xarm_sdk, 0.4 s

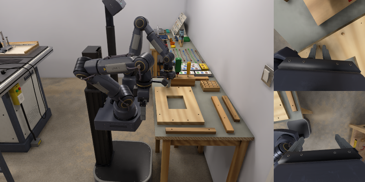R 206 -484 272, 0 0 -100, 0 -100 0, 110. L 337 181 45, 0 1 -100, 84 -54 0, 20. Base. Camera 260 -1264 810, -9 86 -49, 100 10 -2
right.set_servo_cartesian([205.6, -483.9, 272.1, -180.0, 0.1, 0.0])
right.set_gripper_position(850)
left.set_servo_cartesian([337.2, 181.5, 45.1, -179.9, -0.5, 57.1])
left.set_gripper_position(157)
base.move(0.0, 0.0, 0.0)

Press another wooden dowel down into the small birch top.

right.set_servo_cartesian([205.2, -483.9, 272.1, -180.1, 0.0, 0.0])
left.set_servo_cartesian([340.2, 178.6, 61.7, -180.0, -0.5, 57.1])
